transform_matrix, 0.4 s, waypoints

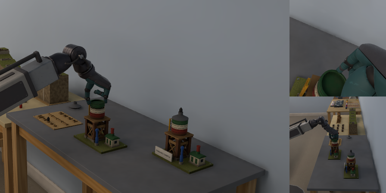R 682 -48 164, 5 17 -98, 93 -37 -1, 29, tips 15 12 122, 15 79 123, 7 33 74, -8 29 66, -17 31 59. Base. Camera -386 -1318 678, 69 66 -28, 70 -71 5
matrix: 0.364 0.930 0.055 0.682 0.914 -0.368 0.170 -0.048 0.178 -0.012 -0.984 0.164; gripper: 0.029; thumb: 0.015 0.012 0.122; index: 0.015 0.079 0.123; middle: 0.007 0.033 0.074; ring: -0.008 0.029 0.066; little: -0.017 0.031 0.059
base: 0.000 0.000 0.000

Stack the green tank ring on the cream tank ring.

matrix: 0.366 0.929 0.056 0.682 0.913 -0.370 0.170 -0.048 0.179 -0.011 -0.984 0.156; gripper: 0.014; thumb: 0.015 0.026 0.120; index: 0.016 0.064 0.122; middle: 0.007 0.033 0.070; ring: -0.008 0.030 0.064; little: -0.017 0.031 0.058
base: -0.001 0.001 0.000
